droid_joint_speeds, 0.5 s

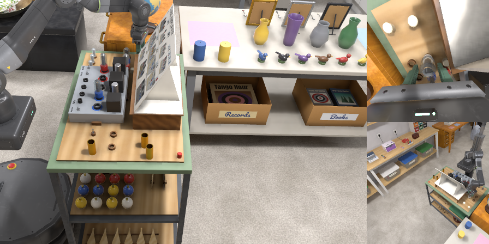R joints -42 62 43 0 75 56, 620 414 93, 0 0 -100, -25 -97 0, 50. Torso joints 429. Base. Camera 713 -1134 1068, 7 73 -68, 100 -3 7

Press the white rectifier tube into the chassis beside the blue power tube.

[0.00, -0.02, -0.02, 0.00, 0.04, 0.00, 0.77, 0.000, 0.000, 0.000, 0.000]
